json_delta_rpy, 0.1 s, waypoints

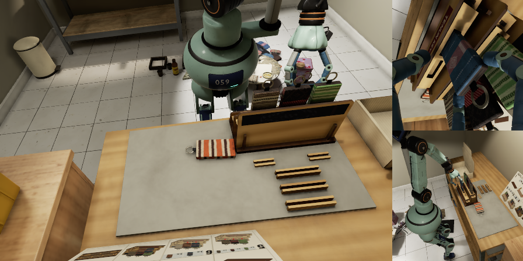R 332 167 166, 37 -8 -92, 93 2 37, 75, tips 0 -48 147, 38 23 146, -37 24 146. Base. Camera 845 -143 612, -65 -1 -76, 9 99 -8

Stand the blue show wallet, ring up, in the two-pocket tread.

{"arm": {"position": {"x": 0.1, "y": 0.0, "z": 0.1}, "rotation": {"roll": -0.4, "pitch": 0.2, "yaw": 0.5}, "grip": 0.57, "thumb": {"thumb_x": 0.0, "thumb_y": -1.2, "thumb_z": 0.0}, "index": {"index_x": 2.5, "index_y": 1.4, "index_z": -0.1}, "middle": {"middle_x": -4.2, "middle_y": 1.5, "middle_z": 0.1}}, "base": {"forward": -0.4, "left": 0.5, "turn_left": 0.0}}
